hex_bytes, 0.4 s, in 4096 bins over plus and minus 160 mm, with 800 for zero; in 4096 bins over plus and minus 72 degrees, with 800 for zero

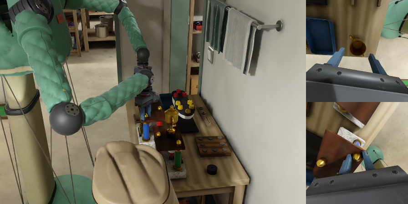R -39 796 1366, 0 100 0, -62 0 -78, 33. L -66 839 1835, 0 100 0, -100 0 3, 74. Base. Camera 980, 0 46 89, 100 0 0

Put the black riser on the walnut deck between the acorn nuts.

8068087FA8068042BCB29800800800800800800531800800800
